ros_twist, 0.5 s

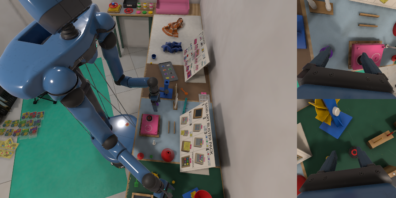R 651 -448 59, 58 -9 -81, -16 -99 -1, 62. L 437 110 106, 21 -20 -96, 0 -98 20, 94. Base. Camera 571 -525 1191, -17 52 -84, 96 26 -3

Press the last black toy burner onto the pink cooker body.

right_twist: {linear: {x: 0.011, y: -0.046, z: -0.002}, angular: {x: 0.00, y: 0.02, z: -0.09}}
right_gripper: {position: 0.062}
left_twist: {linear: {x: 0.000, y: 0.000, z: 0.000}, angular: {x: 0.00, y: 0.00, z: 0.00}}
left_gripper: {position: 0.094}
cmd_vel: {linear: {x: 0.000, y: 0.000}, angular: {z: 0.000}}
